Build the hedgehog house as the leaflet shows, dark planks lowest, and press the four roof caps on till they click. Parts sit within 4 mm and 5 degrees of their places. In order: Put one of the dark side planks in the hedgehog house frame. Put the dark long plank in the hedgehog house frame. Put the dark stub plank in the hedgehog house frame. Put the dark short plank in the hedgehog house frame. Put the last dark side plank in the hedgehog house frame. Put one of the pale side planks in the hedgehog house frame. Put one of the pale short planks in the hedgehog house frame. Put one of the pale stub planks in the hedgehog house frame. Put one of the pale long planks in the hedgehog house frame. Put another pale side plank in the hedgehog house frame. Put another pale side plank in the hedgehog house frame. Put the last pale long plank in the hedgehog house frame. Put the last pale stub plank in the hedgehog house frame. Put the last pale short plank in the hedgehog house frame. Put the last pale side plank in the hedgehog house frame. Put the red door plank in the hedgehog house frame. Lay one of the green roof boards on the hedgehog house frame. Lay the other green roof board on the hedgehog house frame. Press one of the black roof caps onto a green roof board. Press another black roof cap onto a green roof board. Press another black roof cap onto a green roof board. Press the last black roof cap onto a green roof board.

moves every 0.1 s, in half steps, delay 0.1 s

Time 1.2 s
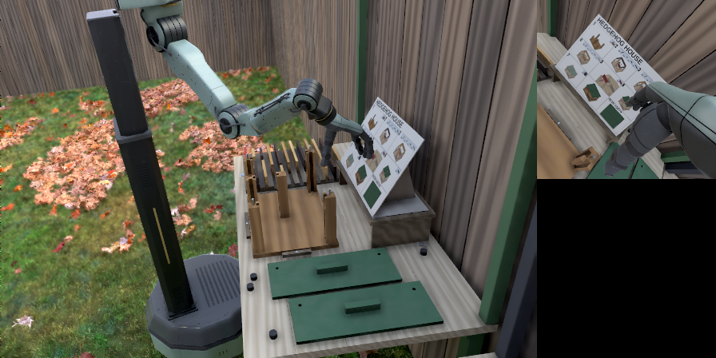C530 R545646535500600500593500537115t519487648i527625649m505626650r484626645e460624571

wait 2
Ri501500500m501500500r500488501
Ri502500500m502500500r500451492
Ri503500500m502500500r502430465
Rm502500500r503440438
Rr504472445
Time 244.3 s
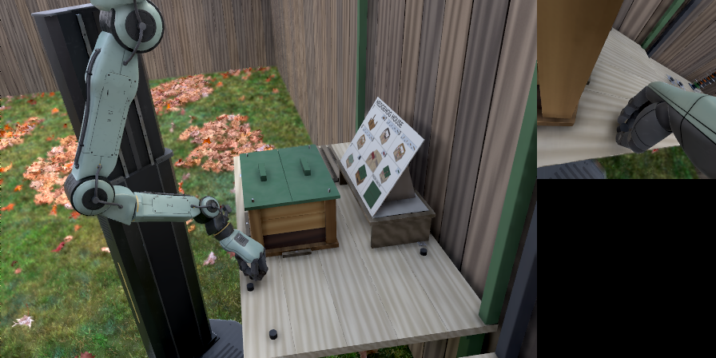C530 R467720495500600500592500460014t520536649i531569650m508569650r487548579e378618459

R504412517i499496498
R503406521t501512497i499494498m500494497r500500496
R505404525t501513497i499493498m500493497
R504402527t501514496m500492497r500500497
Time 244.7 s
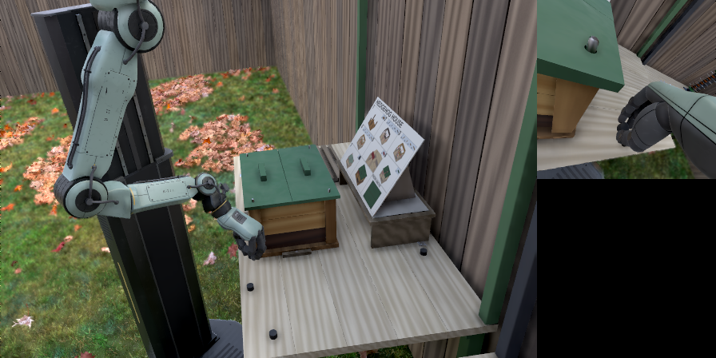C530 R467699499500600500592500460013t520537649i531569650m508569650r487548574e379615451

R504402529t501515496i498493498r500501497
R502404529r500501497
R504404531m499492496r500501497
R507408539
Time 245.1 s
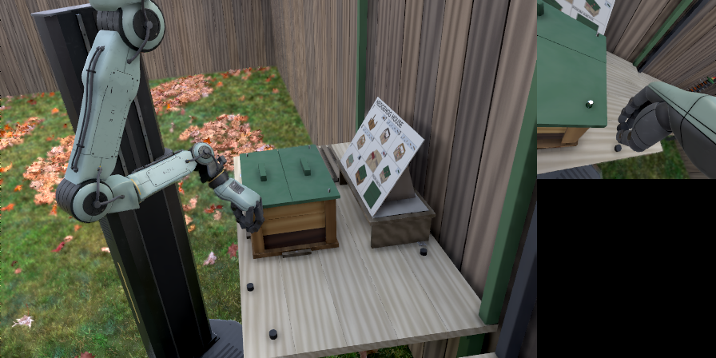C530 R468680504500600500592500460013t520537649i531569650m508569650r487549571e383615447

R507418553r500501498
R509442570
R509468578
R509496564r500502499
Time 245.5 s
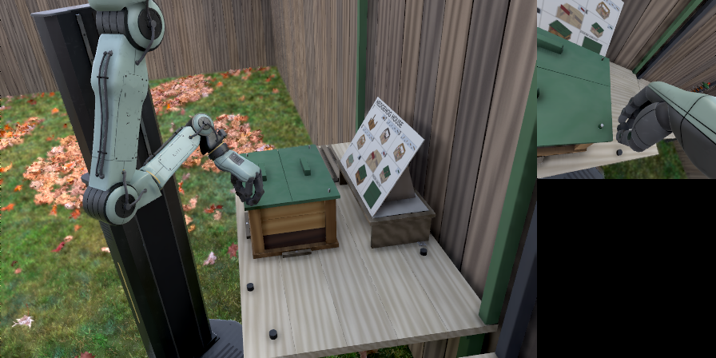C530 R469665517500600500592500460013t520537649i530569650m508569650r487550568e396621450

R506514543
R501512520
hold
hold
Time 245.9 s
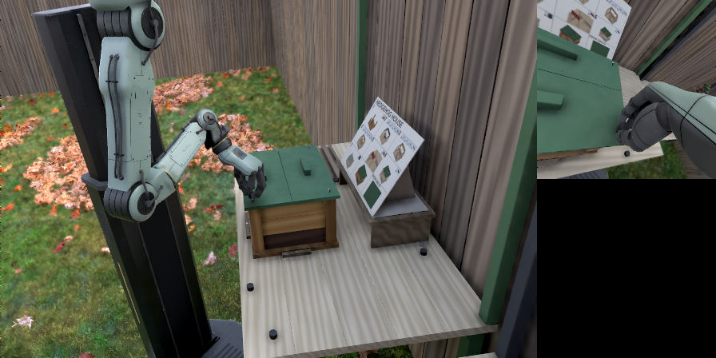C530 R470666525500600499592500460013t520537649i530569650m508569650r487552567e404625458

hold
R504504503t500518495i499491497m500491496
R504508503t501524492i498488495m500488494
R502510500t501525491
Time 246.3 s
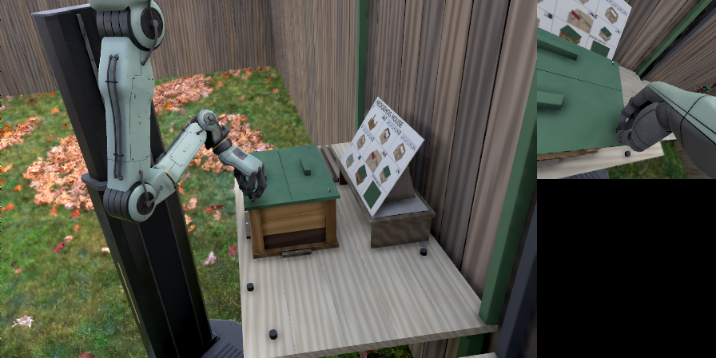C530 R471667525500600500592500460012t520537649i531569650m508569650r487552567e404625458

R500512500t502526491i497488495m499487494
R500514500
R500512500
R500506500
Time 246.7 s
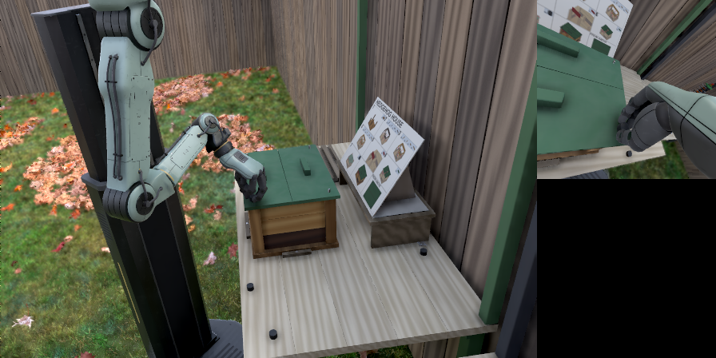C530 R471669525500600500592500460012t520538648i530568650m508569650r487552567e403625458

hold
hold
R500502500t503536485i497482493m498482491
R500506500t504541482i497480492m498480489
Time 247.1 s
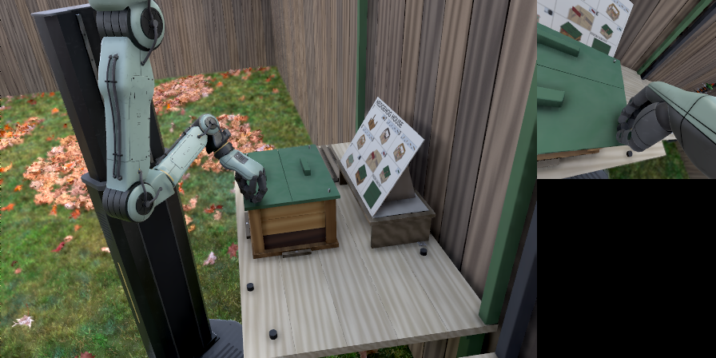C530 R471670525500600500592500460011t520538648i530568650m508569650r487552567e403625457

R500508500m499479489
R500510500i495480491m501482490
R502514498t505540482i494480491m502485492
R502518498i495479490
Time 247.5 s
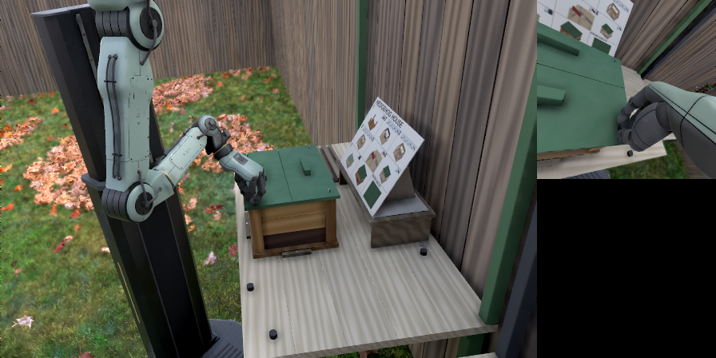C530 R470671525500600500592500460009t521539648i531571650m507564648r487552567e403625457

R503522505
R504526501
R504530499i493480492
R504502501500500500500
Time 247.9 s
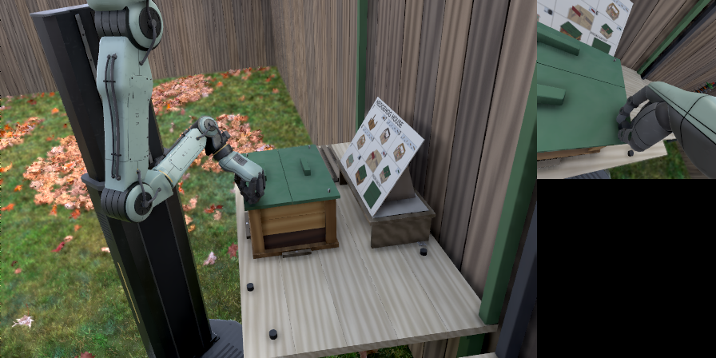C530 R470671525501600500592500460003t518541647i534567649m503559646r487552567e403625457

hold
hold
R506504499
hold
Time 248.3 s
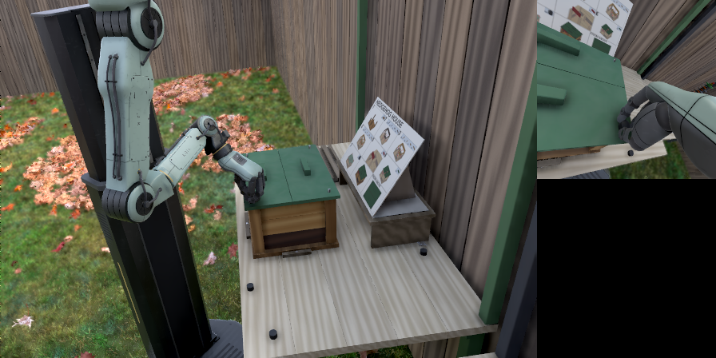C530 R470671525501600500592500460003t518543647i533570650m503560646r487552567e403625457

hold
R506504499500500502500
R506502499
R506500499
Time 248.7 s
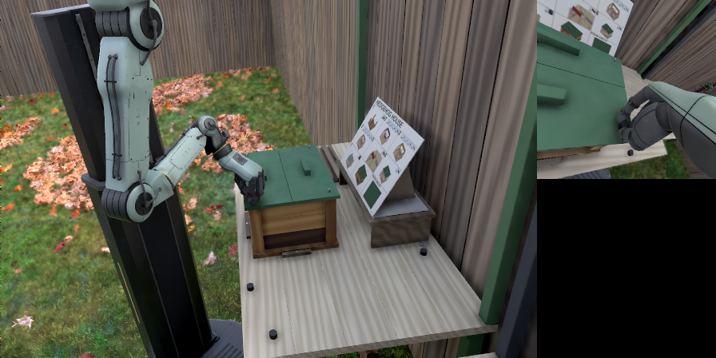C530 R470671525500600500592500460003t518543647i533570651m503560646r487552567e403625457

R506498499
hold
hold
Ri494476489m503496498
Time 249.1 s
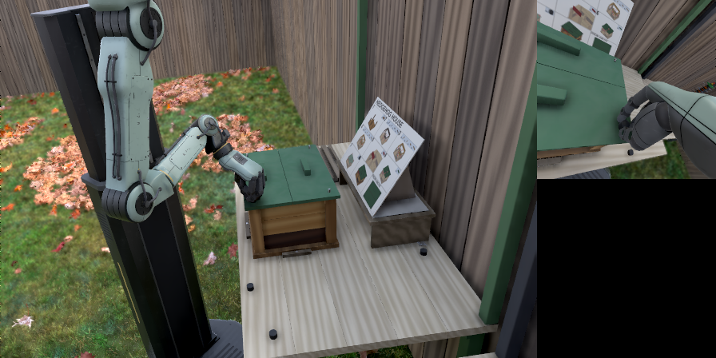C530 R470670526499600500592501460000t517544647i533570651m504555643r487552567e403625457

R506502497
R508504499
R510508503i489482492m499492496
R509512505
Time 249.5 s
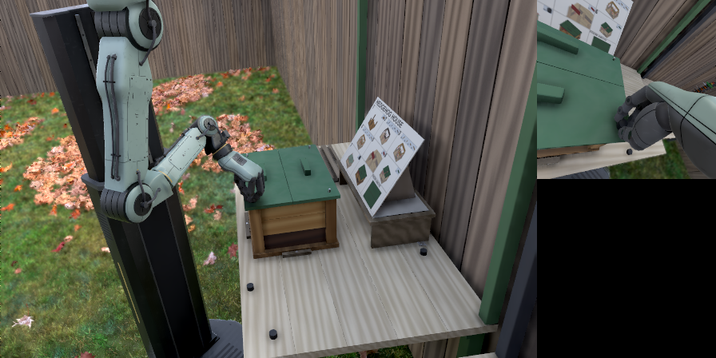C530 R470671525499600500592501460000t518544647i539567650m507556644r487552567e403625457

R510516503
R508520499i491480491m502495497
R508526497
R508530497
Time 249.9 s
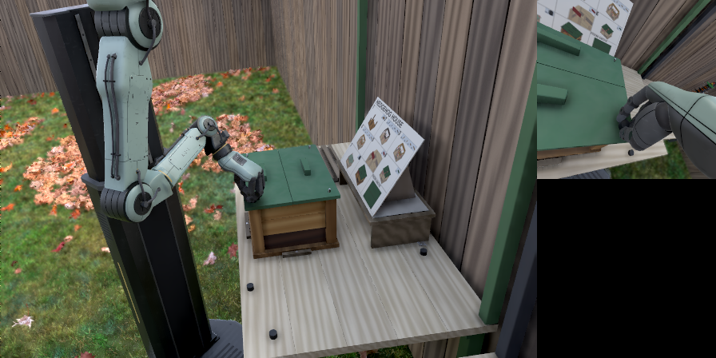C530 R470671525501600501592500460000t519544647i534571651m507553642r487552567e403624456

R510536499
R510540501
R506502501500500502500i495476490m500503503
R504502499497500504500
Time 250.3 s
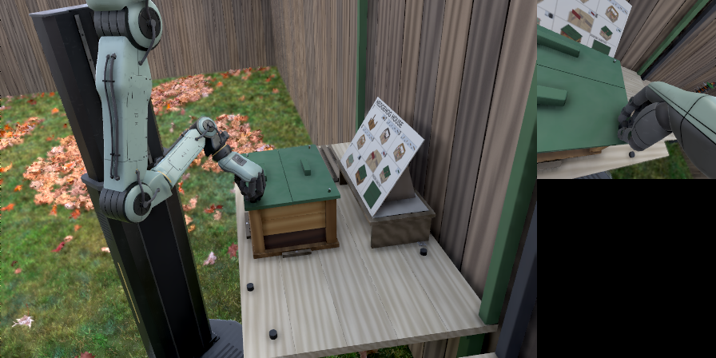C530 R470671525502600502592499460000t520543647i532572651m506548639r487552567e403624455

R508504499t505539482i494472489m500499502
R506502501500500502500
Ri492477491
Rt505538482i491486494m500497500
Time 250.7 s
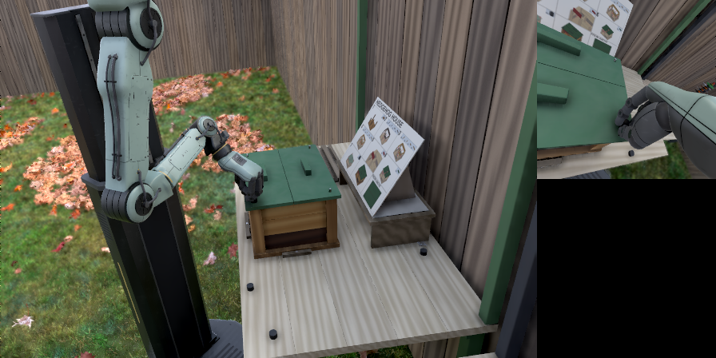C530 R470671526501600501592500460000t520547647i531553645m506549641r487552567e403625456

R510502497
R511500495498502502500i496492497m500496499
R511498491t505536482i496489495m500495499
hold
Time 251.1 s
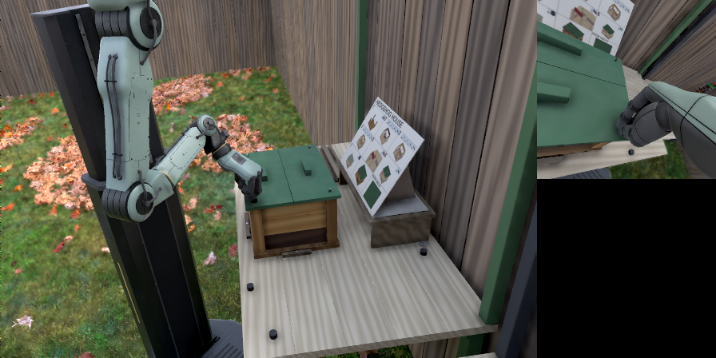C530 R469671526500600500592500460000t520548647i530554647m506549641r487552567e404625457

Rt505537481i495489494m500494498
Rt505538480i495490495
Rt505539480
Rt505538481
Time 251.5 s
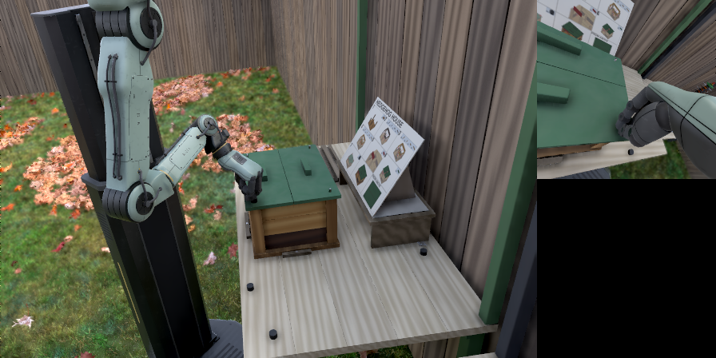C530 R470671526500600500592501460000t520547648i530554647m506548642r487552567e404625457

Rt504526489i498497498m500503501r500498503
R510504489t501502498i501513502m501519506r500497508
Rt500485501i502521503m500532508r500499508
Rt500483502i502522503m501532509r500498508
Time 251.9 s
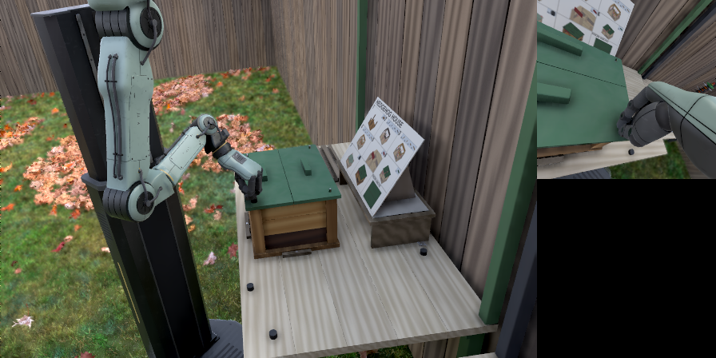C530 R469670527500600500592500460000t520548647i529557646m506550641r487549573e404625457

Rt500483502i502524503m502532510r500499506
Ri502528504m502534511
Ri502533505m503536511r500500501
R514508484i501533506m503540513
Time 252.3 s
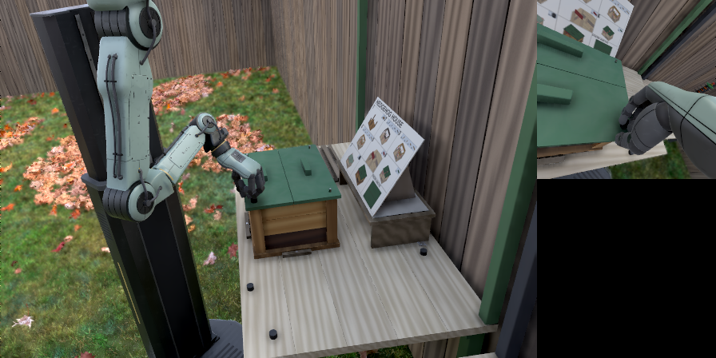C530 R469669527500600501592500460013t520531649i530567644m507560640r487548580e404625457

R514492484i499526504m503542512
R514476488500502502500i499495500m503539511
R527460478500510500500i500486500m500501501
R544458462500518500500i501486500m498482498
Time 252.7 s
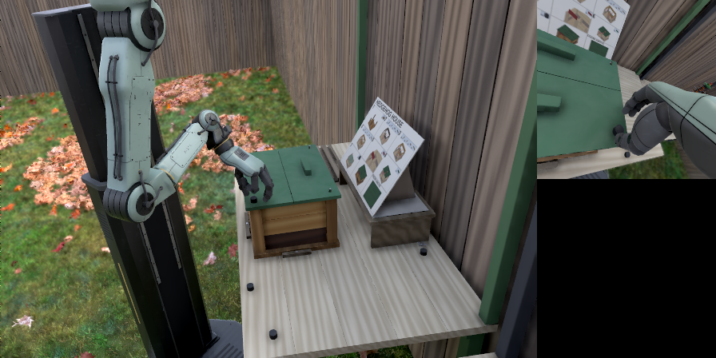C530 R474664522500600500590500457046t520531648i530588650m510603653r487548580e402626460

R551482451500522500500i500493500m498479497
R556506445498524498500m499488498
R560520444498526498500
R561528440498528498500m500498500
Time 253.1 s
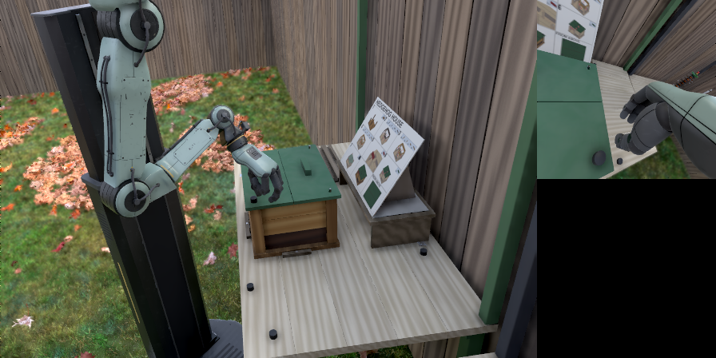C530 R486663511499600501581501441032t520531648i531581650m508582650r487548580e397627470

R561536438498530498500
R560540434498532498500
R561544426498534498500
R555546423498536498500
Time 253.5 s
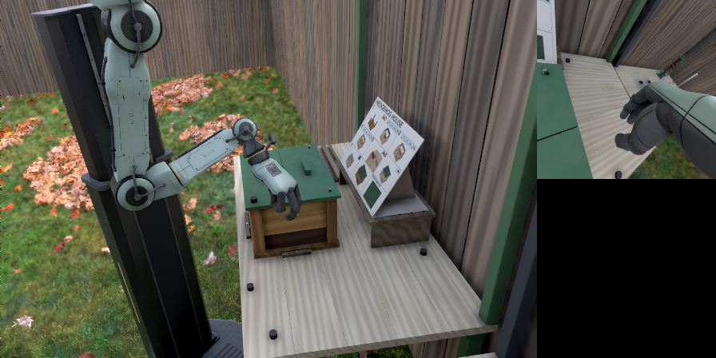C530 R499672496499600501564501423031t520531648i531581650m508581650r487548580e400629481

R547548422498538500500
R537548424496538499500
R524548427496538497500
R512548427498538498500
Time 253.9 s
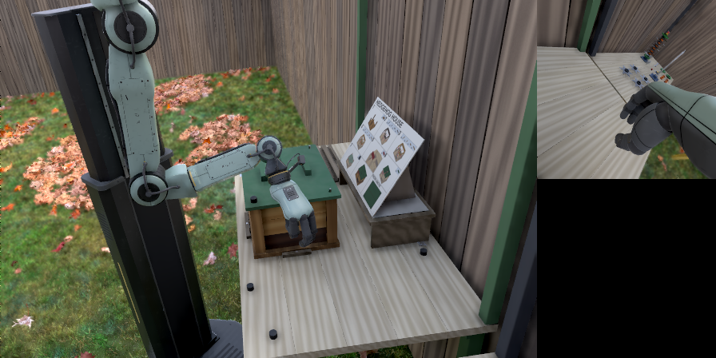C530 R508683479499600501540501408031t520531648i531581650m508581650r487548580e408631488

R500548427498538498500
R487548432496538499500
R477548432496538499500
R467548435498538500500
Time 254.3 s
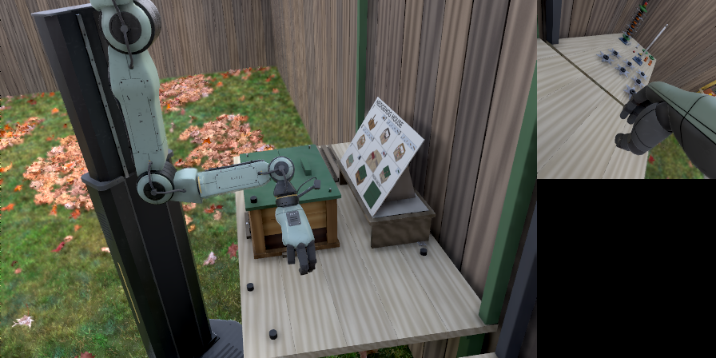C530 R506692465500600501515501401031t520531648i531581650m508581650r487548580e411631489

R456548435498538500500
R446548436498538500500
R440548439498538500500
R436548441498538500500
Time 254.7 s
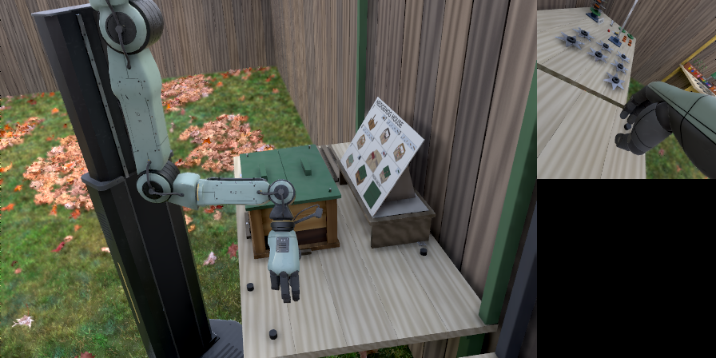C530 R496703451500600501486501401031t520531648i531581650m508581650r487548580e412631491

R435546443498536502500
R444538454498528502500
R458526468498520502500
R476514485498512502500
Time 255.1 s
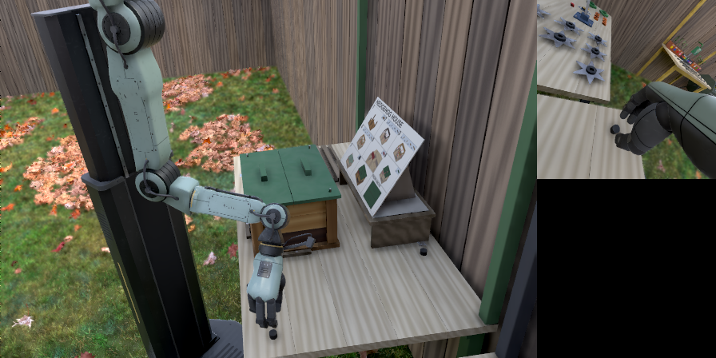C530 R482713439500600501461501408031t520531648i531581650m508581650r487548580e411631493

hold
R500500500498500500500
hold
hold
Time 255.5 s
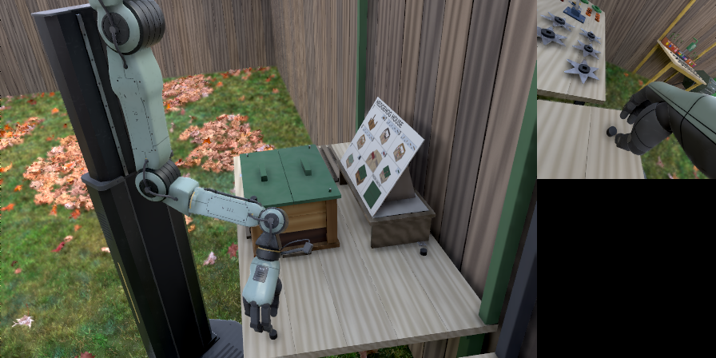C530 R481713438500600500460500408031t520531648i531581650m508581650r487548580e411631493

R505516497
R509534493
R509542493
R507540495
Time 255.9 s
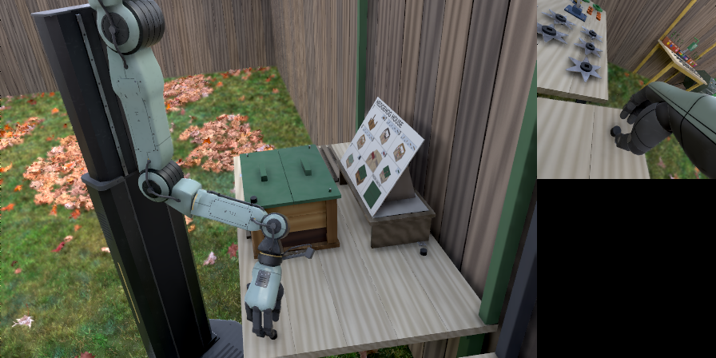C530 R482718437500600500460500408031t520531648i531581650m508581650r487548580e413632492

R502532498
R500522500
R498512502
R500504500
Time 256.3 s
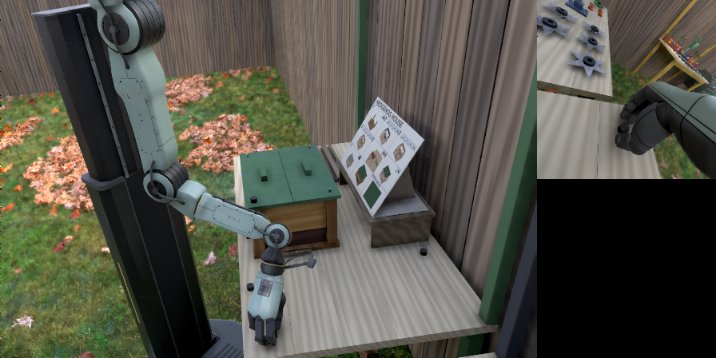C530 R483725437500600500460500408031t520531648i531581650m508581650r487548580e417632491

hold
hold
Rt500501500i500498500m500498500
R500502500t500504500i500495500m500495500
Ri500495500m500495500
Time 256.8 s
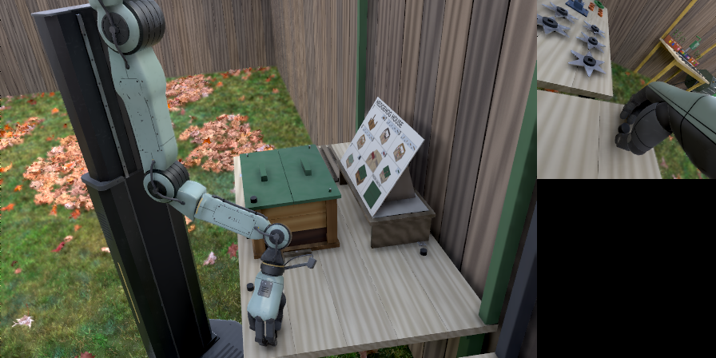C530 R483725437500600500460500408029t520531649i531579650m508579650r487548580e417632491

Rt500504500i500494500m500494500
Rt500504500i500494500m500494500
Rt500505500i500494500m500494500
Rt500505500i500494500m500494500
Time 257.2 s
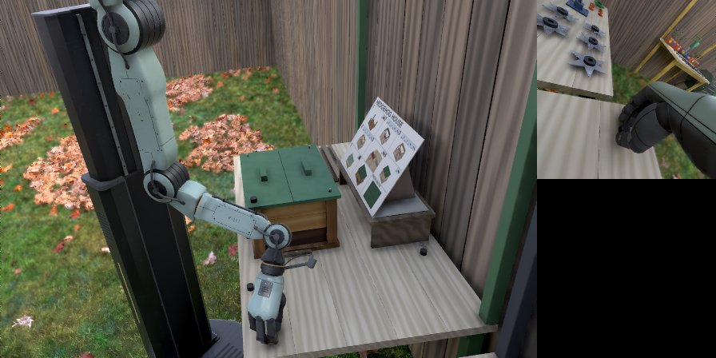C530 R483725437500600500460500408019t519534649i531573650m508573650r487548580e417632491

R498502500t500501500i500494500m500499500
Ri500494499
R498498500i500494499
R499478504t500507498i500498499m500496498
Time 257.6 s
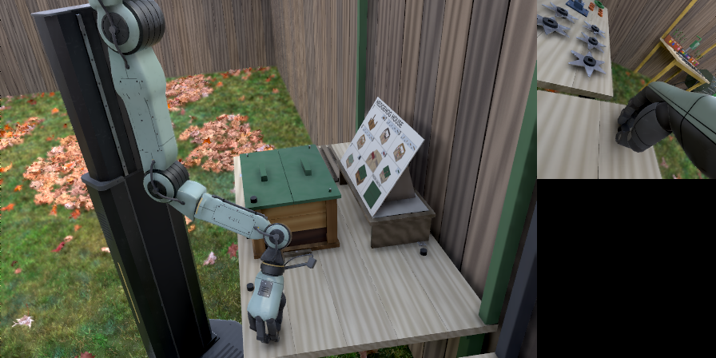C530 R483725437500600500460500408015t520534649i531566650m508571651r487548580e417632491

R504456513500496500500t501513497i499497499m499493498r500500497
R509442534500488500500t502516496i499497498m499493497r500500496
R516434557500480500500t501515496i498495498m499492497
R522438574500474500500t501516496i498493497m500491496r500500497
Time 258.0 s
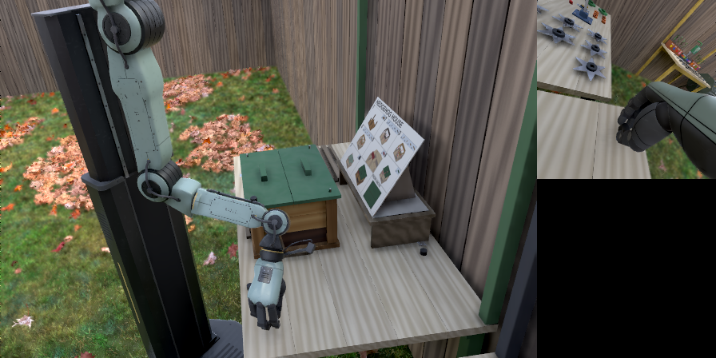C530 R484714442500600500465500406012t520537649i531566650m508571650r487549576e412632492

R527442582500472500500r500500497
R527444584502472500500r500500497
R527444584502470500500r500501497
R529444585502470500500r500501497
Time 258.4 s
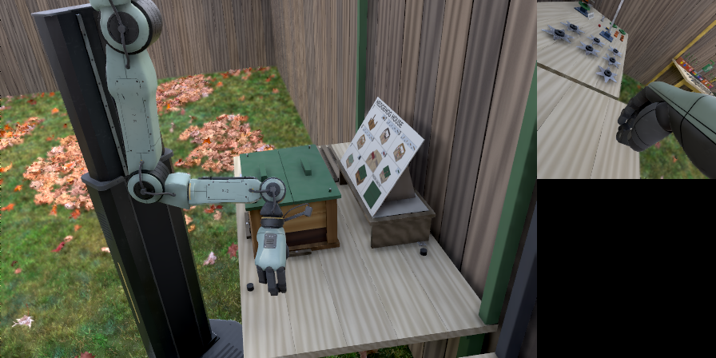C530 R490701460500600499486499401012t520537649i530566649m508571650r487549573e405631490

R529444585502470502500
R529444585502470502500r500501497
R529444585504470501500
R529442585504468501500
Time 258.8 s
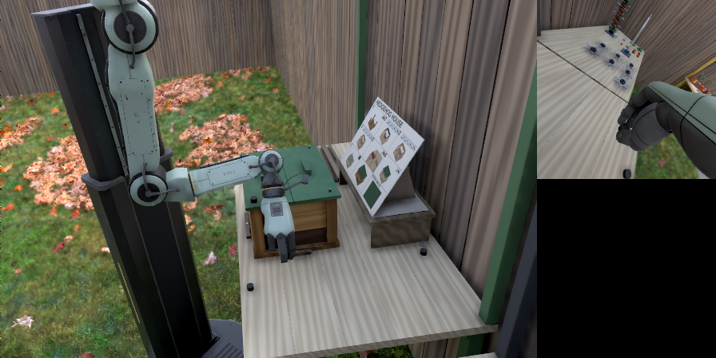C530 R497687481500600499512499401012t520537649i530566649m508571650r487550569e407631486

R529440585502468500500i499494498m499490496r500502498
R529442583502470500500
R531442583502470500500
R531442585502468500500
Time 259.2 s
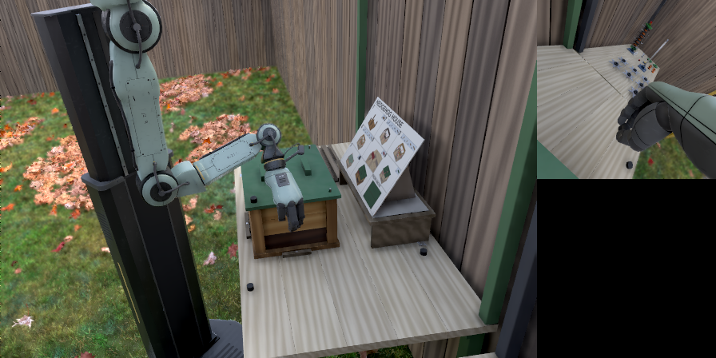C530 R502676497500600499532499405011t520537649i531566650m508571651r487552567e412631486

R532446587502468500500
R532458589502468500500
R532468593502466502500
R533476597502464500500
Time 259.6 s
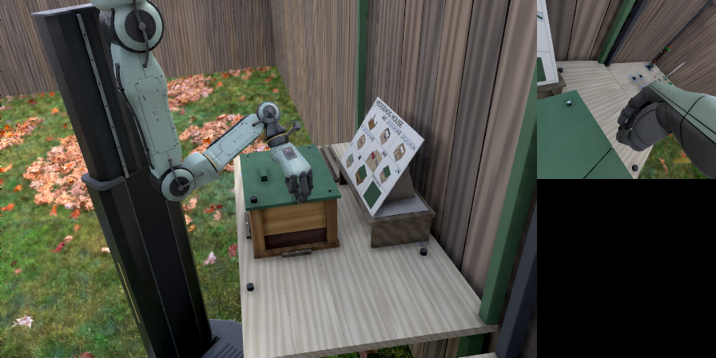C530 R509665517500600499554499416011t520537649i531566650m508570651r487552567e421632491

R531482599502466500500
R529484599502468500500
R527484601502468500500
R524486602502468500500
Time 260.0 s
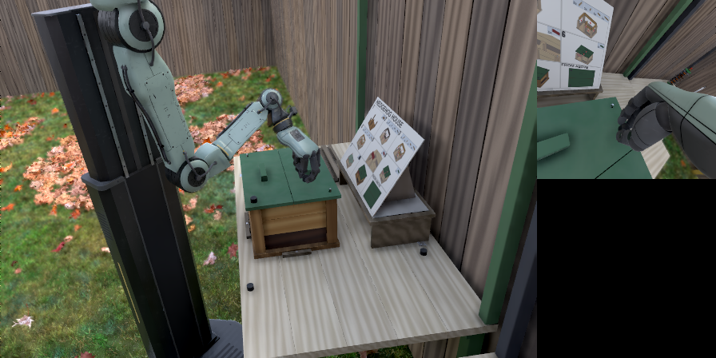C530 R517660542500600499576499435011t520537649i531566650m508570651r487552567e432630502

R520490602502470500500
R518492601502474498500
R516496603502476498500
R512498605502476500500
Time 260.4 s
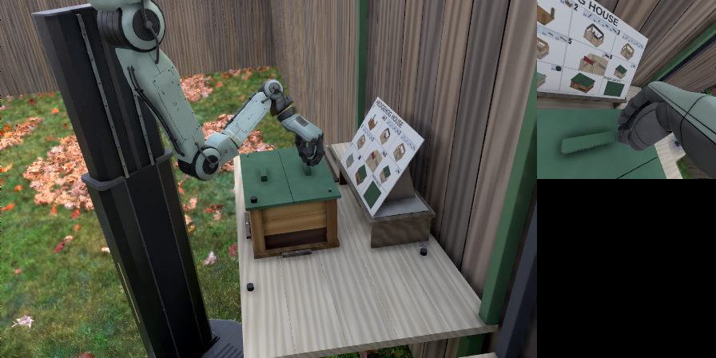C530 R521658565500600499588499453011t520537649i531566650m508570651r487552567e439627513

R510500604502476500500
R510502604502478500500
R508504604502480500500
R506506604502480498500
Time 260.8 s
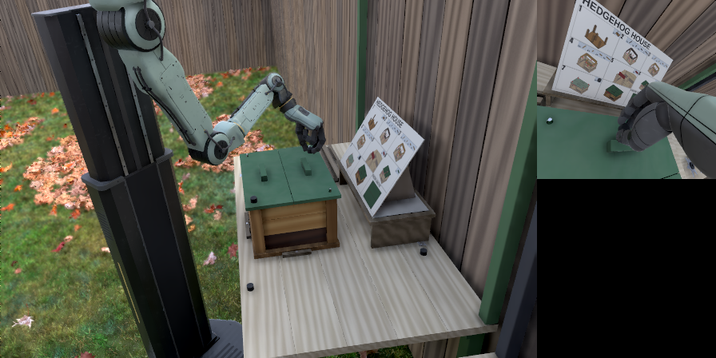C530 R523659589500600499595500468011t520537649i531566650m508570651r487552567e445622526

R504510604502480498500
R503516597502482500500
R504522587502486500500
R503526565502490498500t499515495m500490495
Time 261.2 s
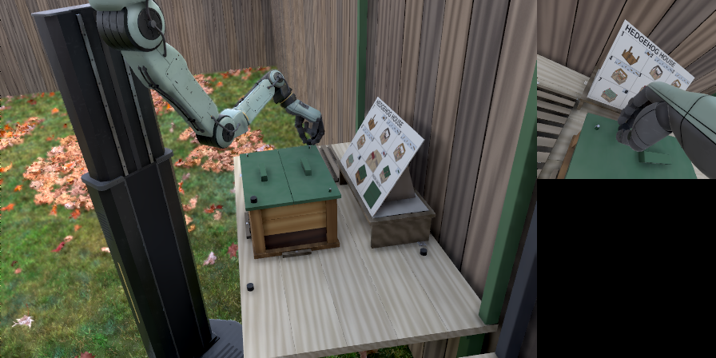C530 R524662608500600499598500480011t520537649i531566650m508570651r487552567e448616536

R500526540502492498500
R500518518
hold
R500500498502500500500
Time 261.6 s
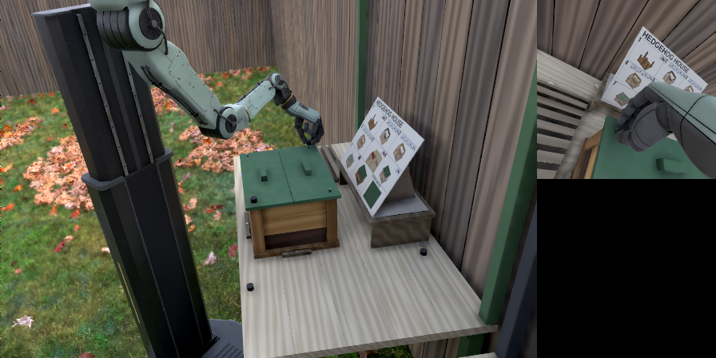C530 R524666616501600499599499485012t519537648i531565650m509570650r487552567e450612542

hold
R502502500t501519495i499494498m499488495
R503506505t502525492i498491497m498485493
R503508506i498491496
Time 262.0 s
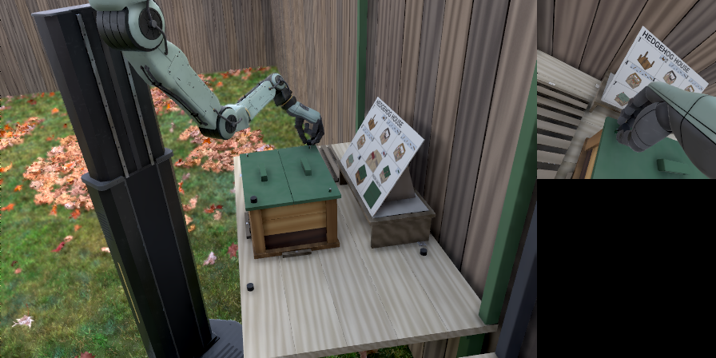C530 R524666616500600500599500485011t519537649i531565650m509571650r487552567e450612542

R501510504t502526491i497490496m499484492
R500510502502500500500
R500512500
R500512498
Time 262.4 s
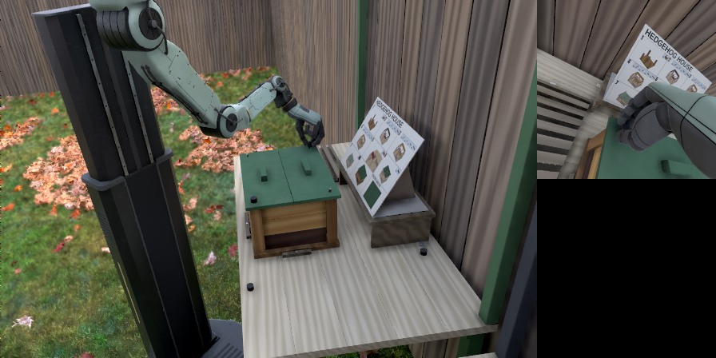C530 R524669617500600500599500485010t519538649i530564649m509571650r487552567e450611543

hold
hold
R502512500
R504510501
